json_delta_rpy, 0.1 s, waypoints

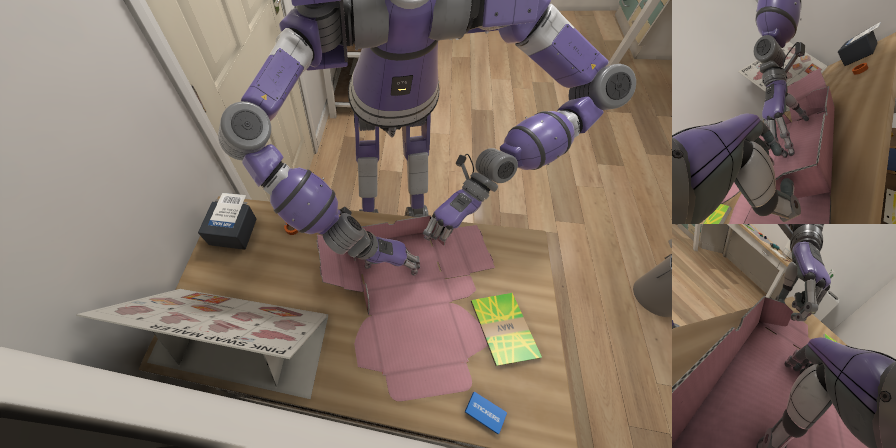R 439 -61 15, 2 2 -100, 1 100 2, 96, tips 16 -11 123, 21 106 124, 2 111 124, -12 107 121. L 381 62 53, 20 -23 -95, -61 74 -30, 23, tips 17 -21 106, 16 -73 108, 6 -44 74, -10 -40 66. Base. Camera 813 -128 828, -53 -8 -84, 1 99 -10

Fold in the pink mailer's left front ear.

{"right": {"position": {"x": -1.7, "y": -1.1, "z": -17.5}, "rotation": {"roll": -3.4, "pitch": 1.3, "yaw": -0.4}, "thumb": {"thumb_x": 0.9, "thumb_y": 2.8, "thumb_z": 1.0}, "index": {"index_x": -0.2, "index_y": 0.2, "index_z": 0.1}, "middle": {"middle_x": -2.9, "middle_y": -0.3, "middle_z": 2.1}, "ring": {"ring_x": 0.0, "ring_y": 0.1, "ring_z": 0.0}}, "left": {"position": {"x": -0.4, "y": -30.0, "z": 0.0}, "rotation": {"roll": 1.4, "pitch": 1.9, "yaw": -13.9}, "thumb": {"thumb_x": -0.3, "thumb_y": -0.1, "thumb_z": 0.2}, "index": {"index_x": 0.3, "index_y": -0.3, "index_z": 0.3}, "middle": {"middle_x": 0.0, "middle_y": 0.1, "middle_z": 0.2}, "ring": {"ring_x": 0.0, "ring_y": 0.0, "ring_z": 0.1}}, "base": {"forward": 0.0, "left": 0.2, "turn_left": 0.0}}
